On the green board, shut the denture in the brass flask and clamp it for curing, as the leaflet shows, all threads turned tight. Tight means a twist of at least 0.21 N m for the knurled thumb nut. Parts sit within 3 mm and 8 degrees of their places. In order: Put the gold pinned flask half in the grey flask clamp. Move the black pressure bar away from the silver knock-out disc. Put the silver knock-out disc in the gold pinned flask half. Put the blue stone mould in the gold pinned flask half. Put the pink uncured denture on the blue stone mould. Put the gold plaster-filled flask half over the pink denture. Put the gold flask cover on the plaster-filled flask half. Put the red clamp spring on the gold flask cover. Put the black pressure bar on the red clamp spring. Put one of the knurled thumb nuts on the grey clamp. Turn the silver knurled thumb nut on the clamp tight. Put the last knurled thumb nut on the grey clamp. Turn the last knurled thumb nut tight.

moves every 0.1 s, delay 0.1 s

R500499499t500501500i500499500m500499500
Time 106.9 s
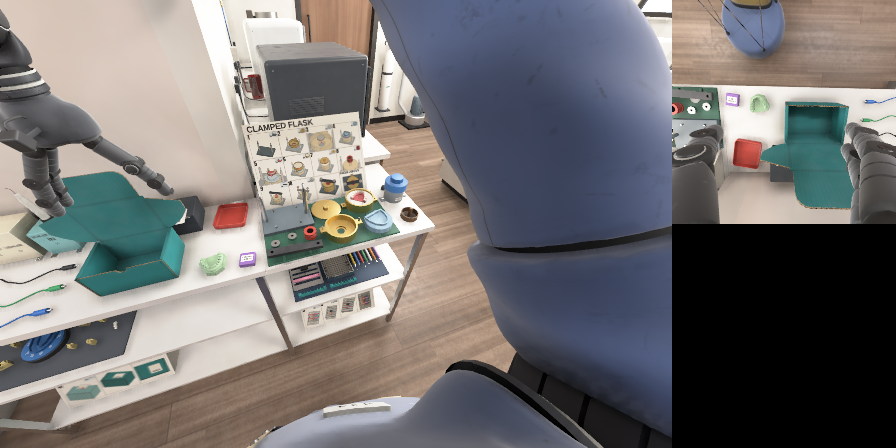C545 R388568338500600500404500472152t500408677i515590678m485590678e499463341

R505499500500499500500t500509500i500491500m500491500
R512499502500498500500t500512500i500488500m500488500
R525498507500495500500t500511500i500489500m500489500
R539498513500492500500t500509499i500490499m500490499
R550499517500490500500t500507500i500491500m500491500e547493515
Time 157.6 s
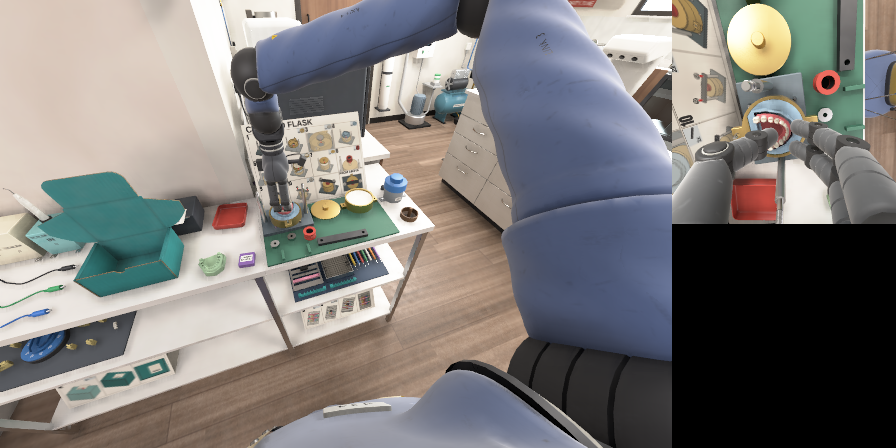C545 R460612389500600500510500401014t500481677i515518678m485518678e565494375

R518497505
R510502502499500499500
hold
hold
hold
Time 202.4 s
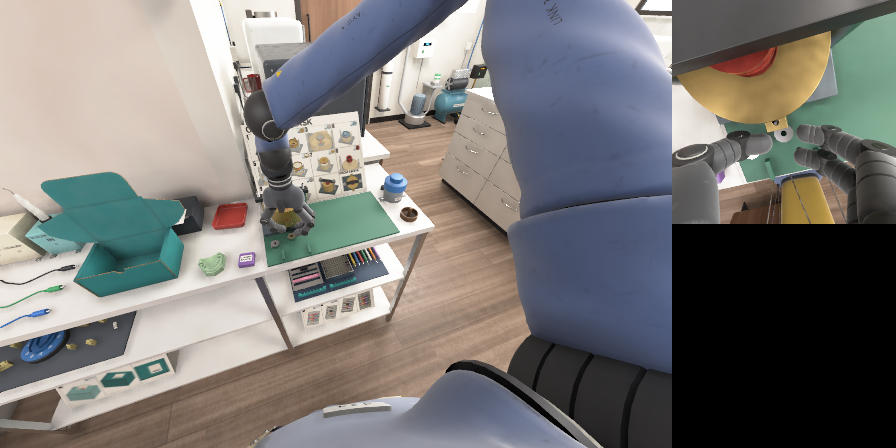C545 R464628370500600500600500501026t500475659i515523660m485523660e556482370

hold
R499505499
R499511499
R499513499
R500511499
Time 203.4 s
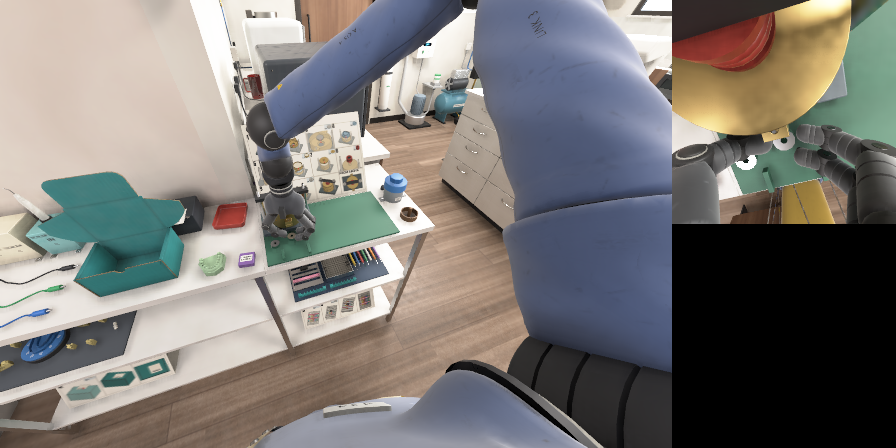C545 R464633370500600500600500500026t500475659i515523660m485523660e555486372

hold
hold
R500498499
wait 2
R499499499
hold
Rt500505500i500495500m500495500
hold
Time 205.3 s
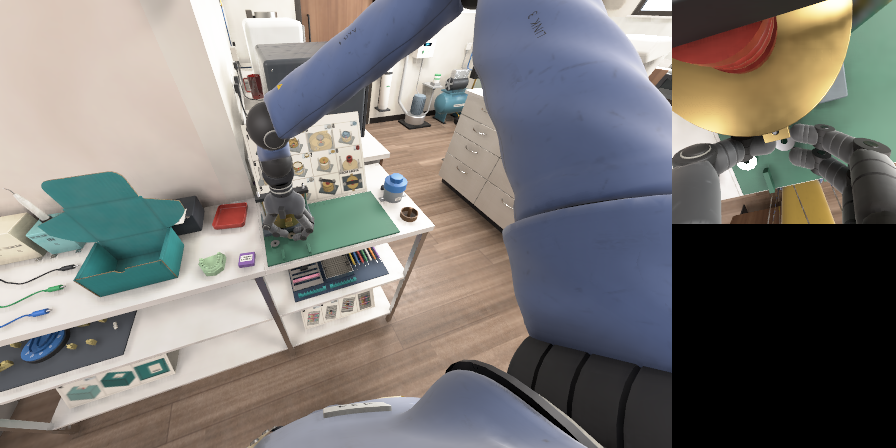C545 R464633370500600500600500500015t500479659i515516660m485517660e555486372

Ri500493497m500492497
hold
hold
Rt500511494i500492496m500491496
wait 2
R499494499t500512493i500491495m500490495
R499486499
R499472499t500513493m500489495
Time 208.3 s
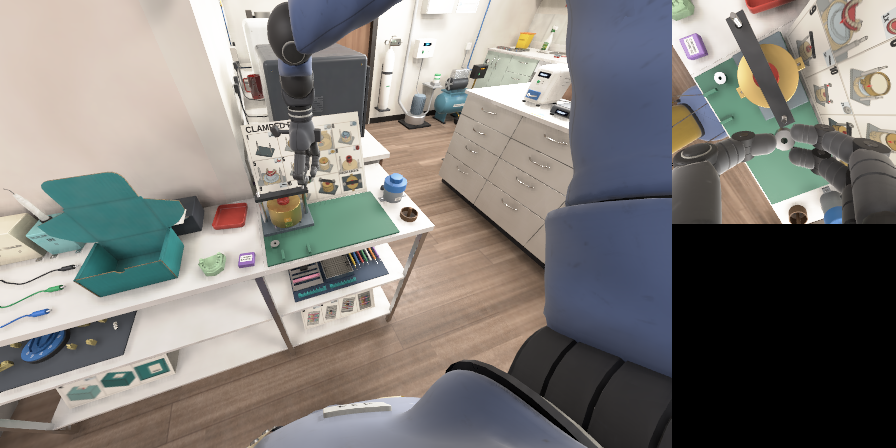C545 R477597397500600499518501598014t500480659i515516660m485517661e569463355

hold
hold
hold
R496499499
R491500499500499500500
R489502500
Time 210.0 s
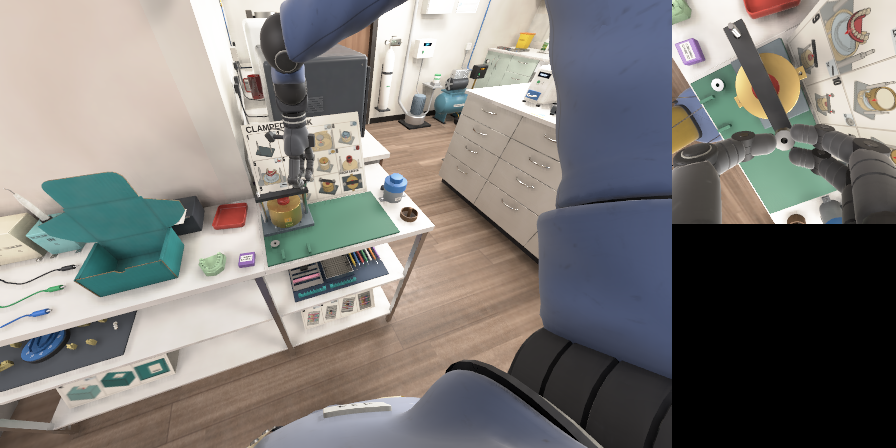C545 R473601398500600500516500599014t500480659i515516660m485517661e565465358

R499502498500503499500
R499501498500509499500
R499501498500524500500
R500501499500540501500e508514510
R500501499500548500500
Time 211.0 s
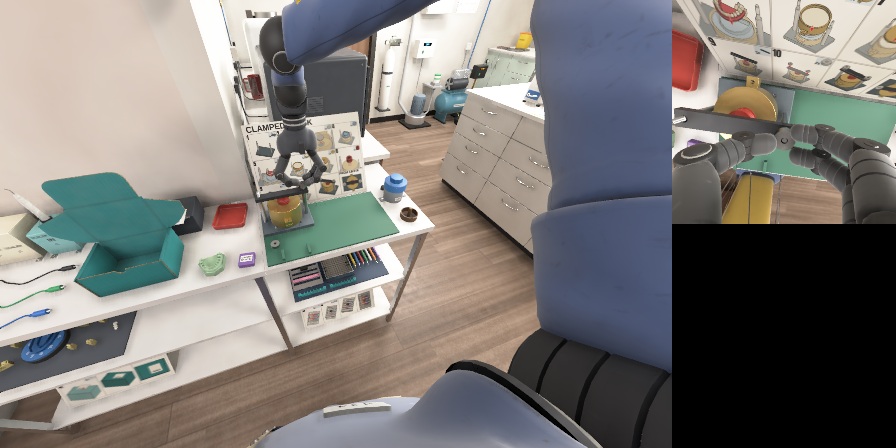C545 R472602398500600500595500533014t500480659i515516660m485517661e570474364

R500500498500550500500e505516509
R500500498500550500500
R500500498500550500500
R500500498500549499500e503515509
R500500498500549499500
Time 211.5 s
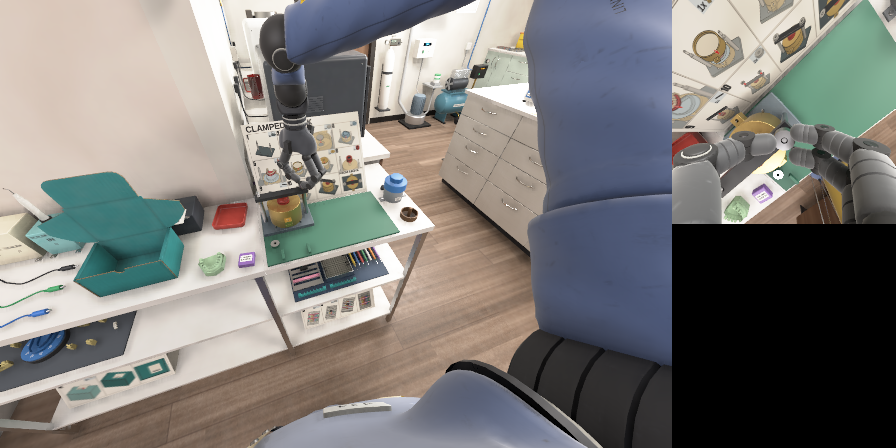C545 R473602398499600500578500437014t500480659i515516660m485517661e573483368

R500500498500549500500e503514507
R500500498500550500500
R500500498500550500500
R500500498500549500500e503513507
R500500498500549500500
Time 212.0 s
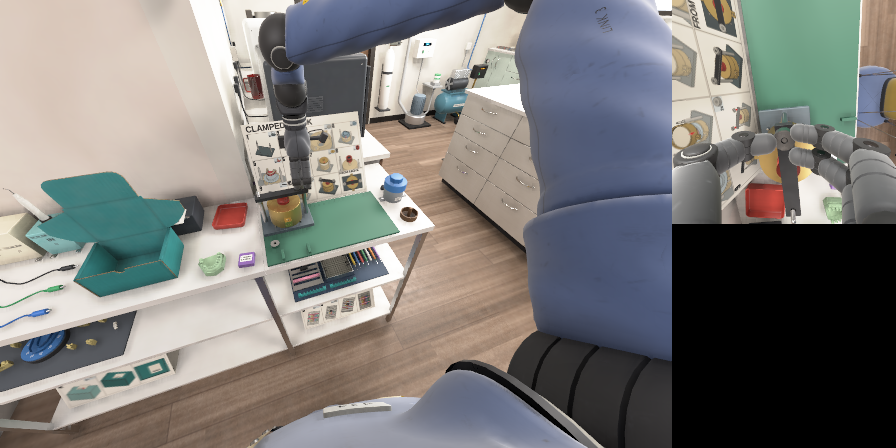C545 R473602398500600500497500400014t500480659i515516660m485517661e576489371

R500500498500549500500
R500500498500549500500e502514506
R500500498500549500500
R499500498500549500500e501512505
R500500498499549500500
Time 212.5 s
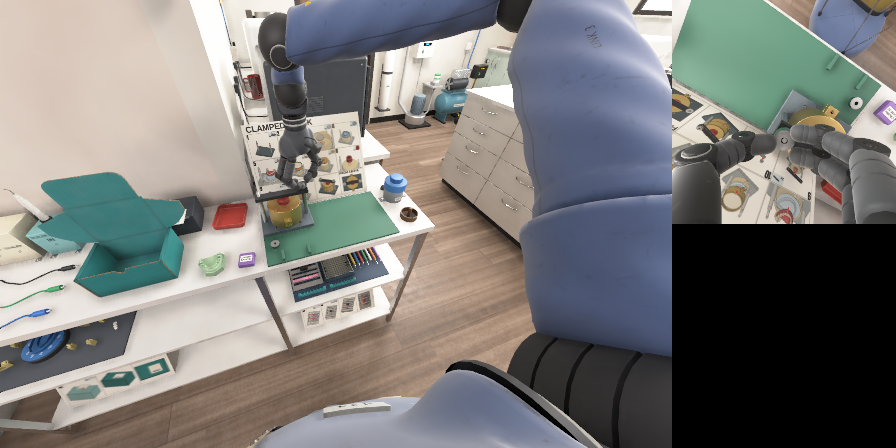C545 R473602398500600501425500434014t500480659i515516660m485517661e577494374

R500500498499547500500e501511505
R500500498500546500500e501506503
R499500498500544500500e499495498
R499500498500544500500e499496498
R499500498500545500500
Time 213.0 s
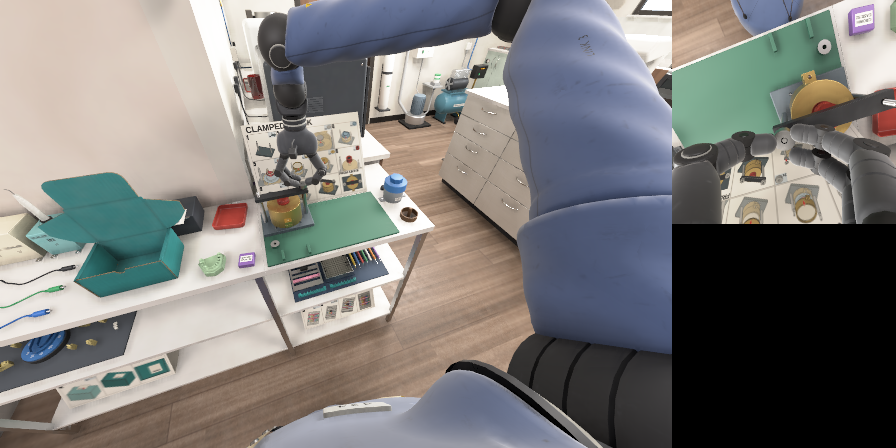C545 R473602397500600500401500515014t500480659i515516660m485517661e577496374

R500500498500546500500e503510504
R500500499500548500500
R500500499500547500500e502508503
R500500499500544500500e500495498
R500500499500528500500
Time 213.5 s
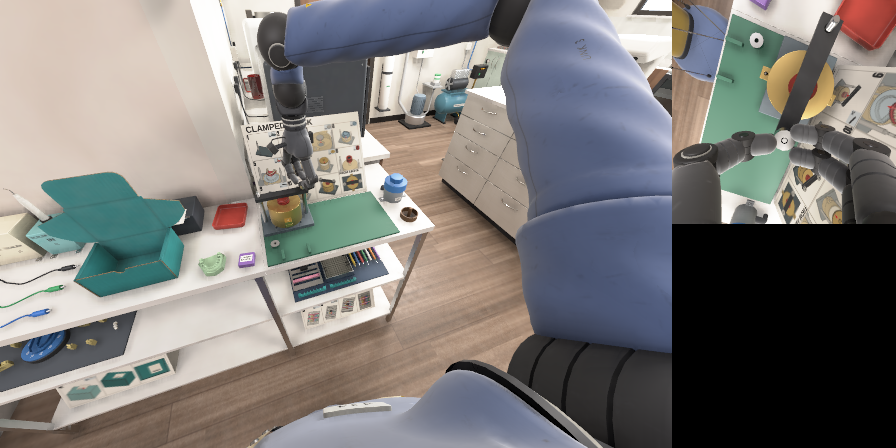C545 R472602398500600500448500585014t500480659i515516660m485517661e577498375

R500500499500511500500
hold
hold
R500500499501498500500t500510494i500492496m500492496e500494497
R500500499501497500500t500504498i500497499m500497499e499491496
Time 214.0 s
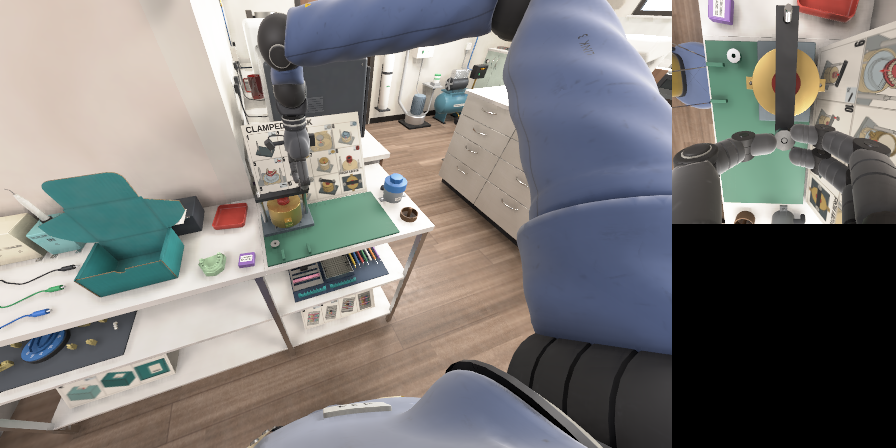C545 R472602398500600500472500596014t500480659i515516660m485517661e576495374

R500500499500496500500t500499500i500501500m500501500e500495498
R500500499500495500500t500498500i500502500m500502500
R500500499500493500500t500496500i500504500m500504500
R500499499500487500500t500495500i500505500m500505500
R500498499500473500500t500495500i500506500m500506500
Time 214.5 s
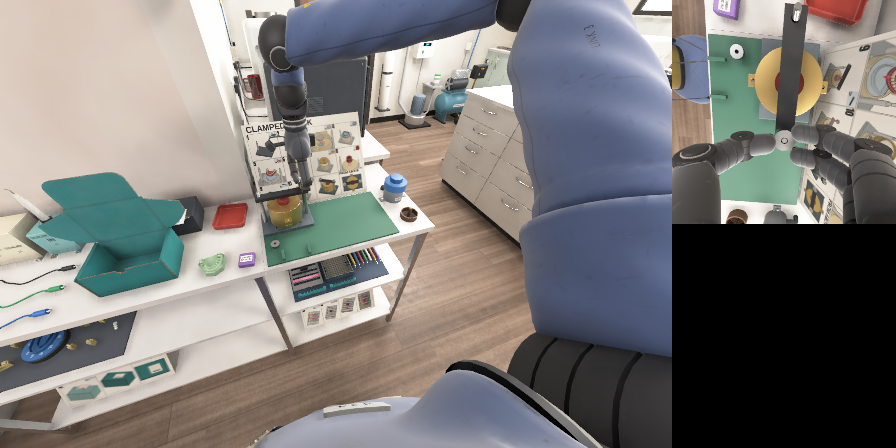C545 R473603398500600500464500593018t500478659i515518660m485519661e576493373

R499498498500459500500i500505500e498492496
R499498498500452500500t500499500
R499498499500451500500e497490495
R499499499500452500500m500500499
R499498499500452500500e496490495
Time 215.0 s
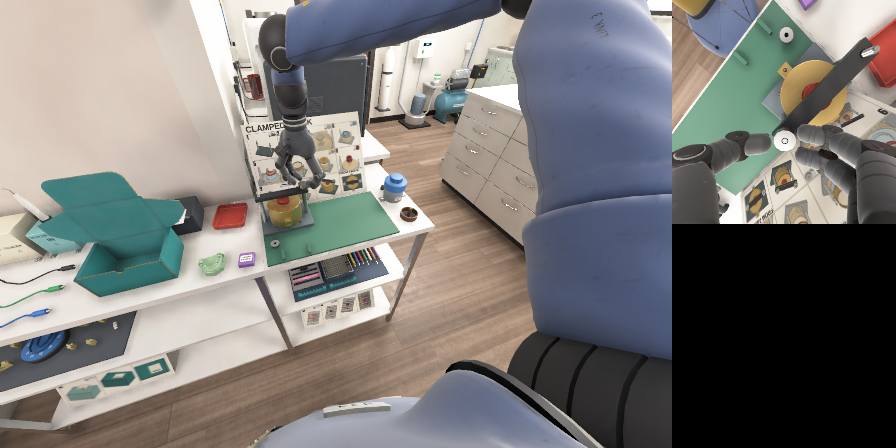C545 R473602398500600500407500538028t500474659i515524660m485525661e575487371

R500498499500452500500
R500498498500452500500e496490495
R499499498500451500500
R499499499501451500500e495489495
R499499499501452500500
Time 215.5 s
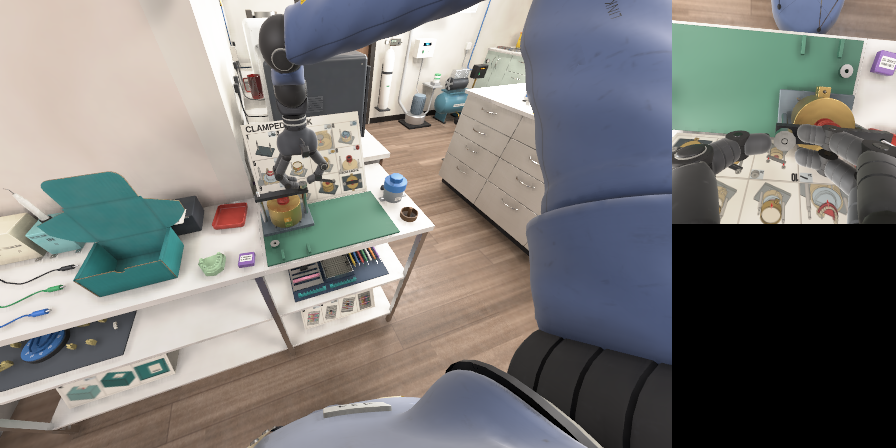C545 R473602398500600500414500449028t500474659i515525660m485524660e572481367

R499498499500452500500e495489494
R500499499500451500500
R499498499500452500500e494488493
R499498499500451500500
R499498498500451500500e492488493
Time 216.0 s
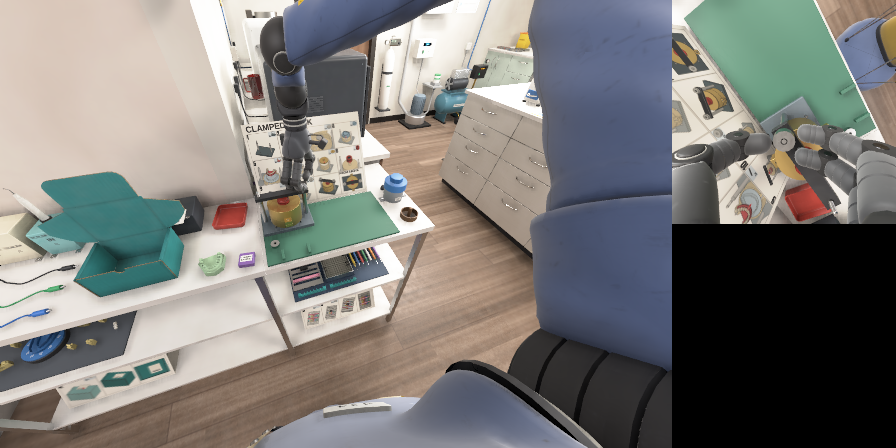C545 R473602398500600500487500401028t500474659i515525660m485524660e569474363

R500499498500452500500
R499499499500452500500e492489493
R499498499500452500500
R499498499501451500500e492488491
R500499498500451500500
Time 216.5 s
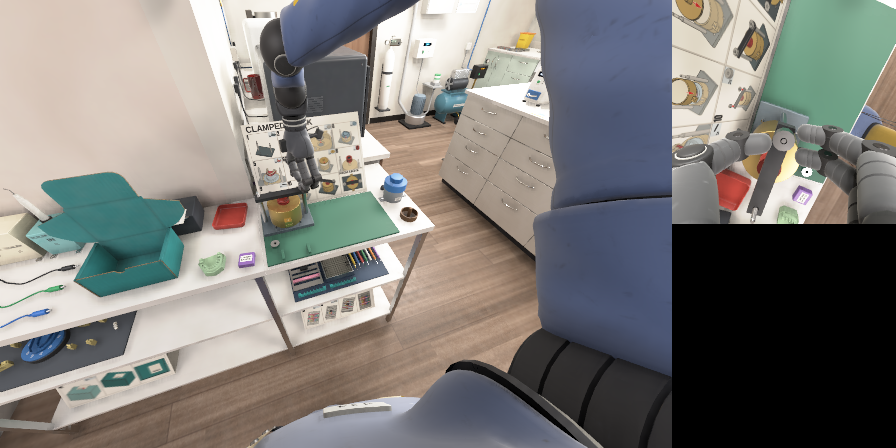C545 R473602398500600500571499429028t500474659i515525660m485524660e565466358

R500499498500451500500e490488491
R499500499500450500500
R499500499500450500500
R499501499500449500500e488489491
R500501499500448501500
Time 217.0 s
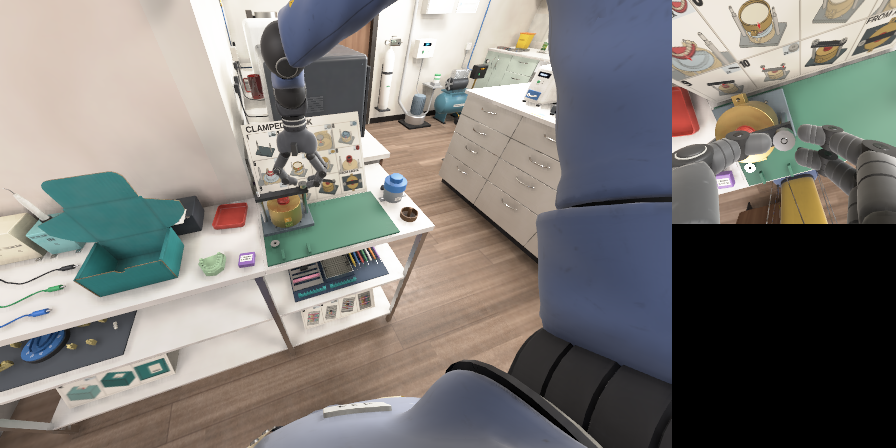C545 R473603398501600500599499515028t500474659i515525660m485524660e558459353

R499500498500449501500e487488490
R500501498500450500500
R499500499501450500500
R499500499500450500500
R500500499500453500500e493498498
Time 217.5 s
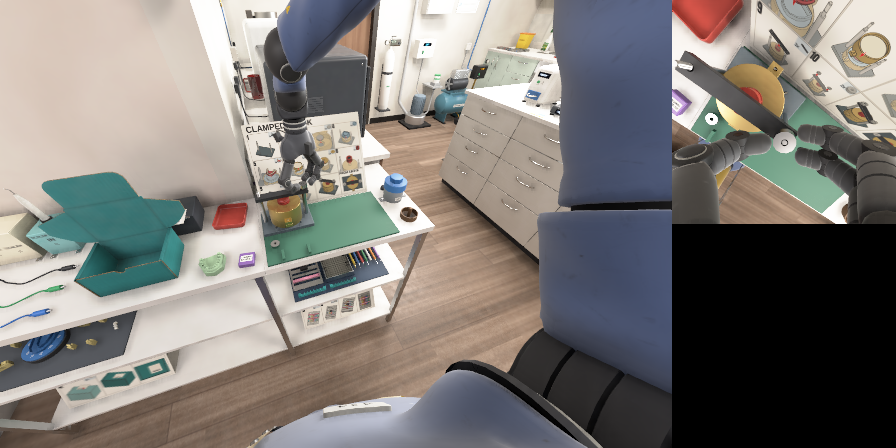C545 R473604398500600500552500585028t500474659i515525660m485524660e552454348

R500500499500470500500
R500500499500489500500
hold
hold
R499498498500501500500t500505500i500495500m500495500e505506506
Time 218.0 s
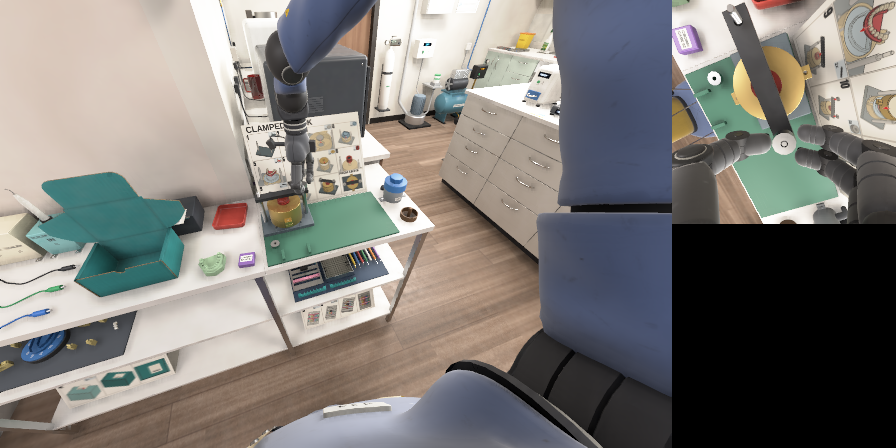C545 R473605398500600500509500600028t500474659i515525660m485524660e550452346

R499498499500502500500e509509509
R499498500500503500500t500505500i500495500e509510510
R499498499500503500500t500499499i500495500m500495500e508510510
R499499499501504500500i500495500m500495500e508511510
R498499499501506500500i500498500m500499500e509512511
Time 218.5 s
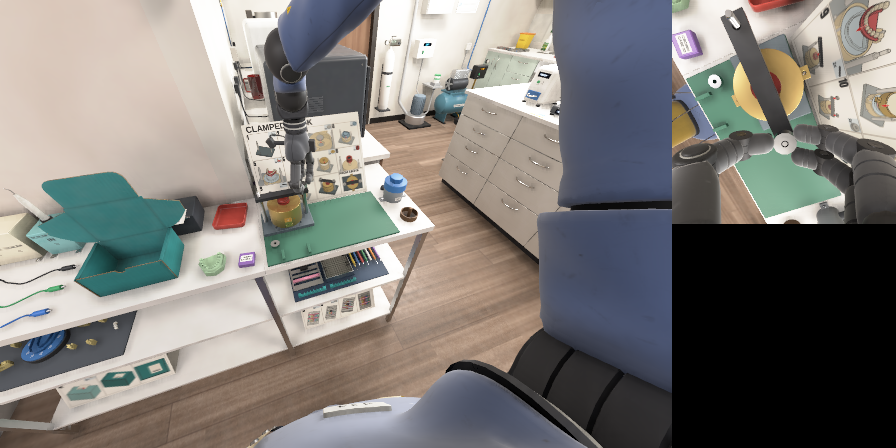C545 R473604398500600500513500599020t500477660i515519660m485519660e554455349

R499499499500510500500t500505498i500498499m500498499e512516514
R499499498500518500500t500510496i500495497m500495497e518524520
R499499498500531500500t500513494i500492495m500491495e527538530
R499498499500543500500e524537528
R500498500500548500500t500511495i500491495m500489495
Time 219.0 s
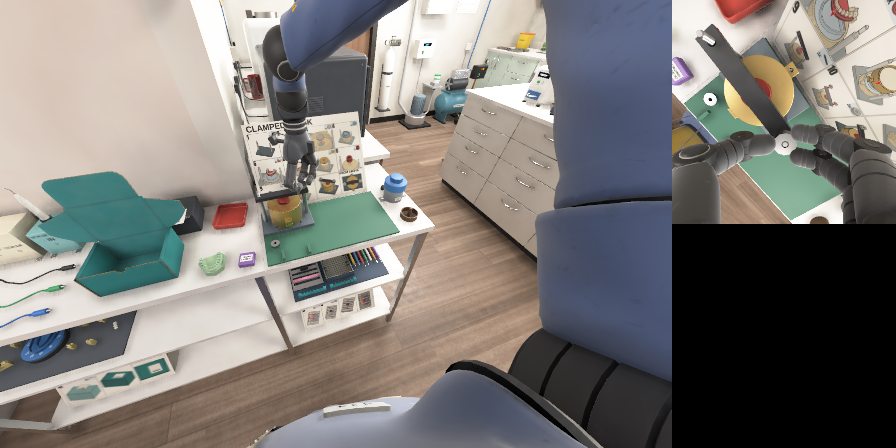C545 R473604398500600500542500591015t500479657i515517660m485518660e564466358

R500498499500549499500
R500498499500550499500
R500498499500550500500e506515509
R500498499500550500500
R500498498500549500500
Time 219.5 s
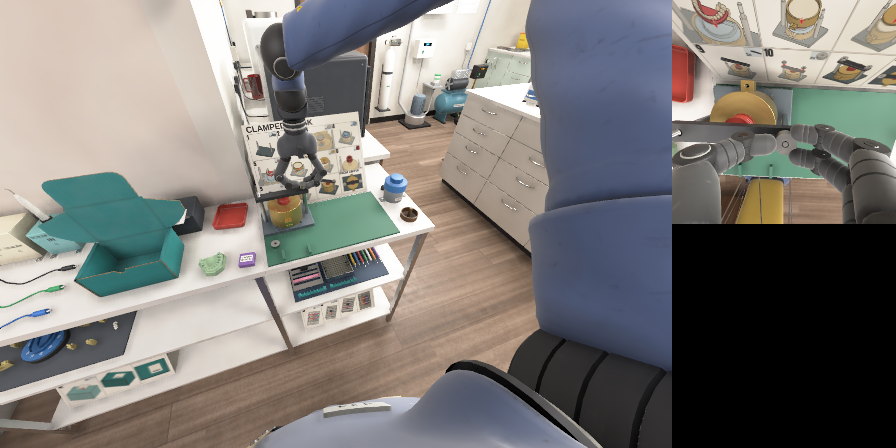C545 R473605398500600500598500522014t500480658i515516660m485517660e570476365

R500498498500549500500e505514508
R500498498500549499500
R500498498500550499500
R500498498500549500500e503510505
R500498497500546500500e500503501
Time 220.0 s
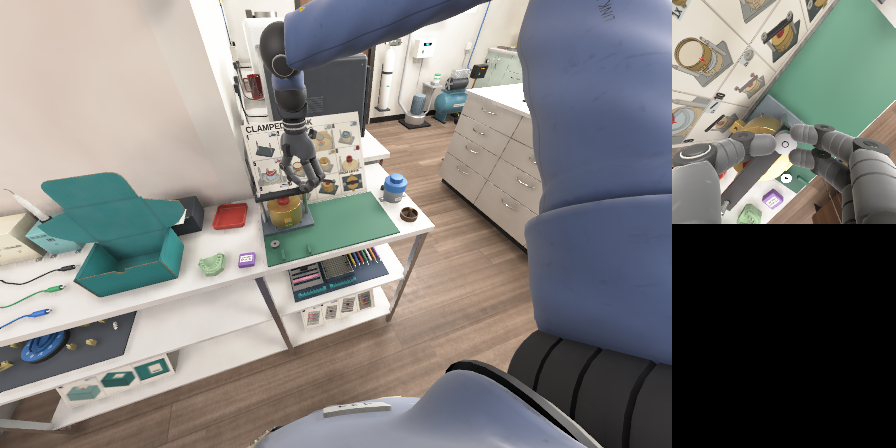C545 R472605398500600500575500434014t500480658i515516660m485517660e573484369

R500498497500544499500
R499498497500544499500
R499498497500546500500t500510496i500491495e503511506
R499498497500548500500
R499498497500549500500
